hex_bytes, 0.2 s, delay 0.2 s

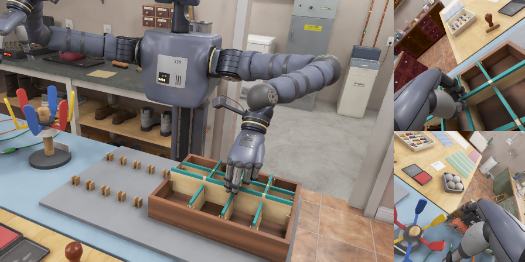R -494 210 843, 0 100 0, -35 0 -94, 96, tips 15 -12 123, 21 106 124, 4 106 125, -13 107 122, -28 104 102. L 114 411 592, -3 100 -4, 36 5 93, 2, tips 15 -37 124, 24 -53 126, 6 -54 125, -10 -43 56, -22 -42 51. Camera 513, 3 42 91, 100 -7 0

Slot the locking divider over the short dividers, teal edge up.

800800800800800800000800800800800800800800800800800800800800800800800800800800800800E0B7FF8168018027E88008007E9801800800800800800800
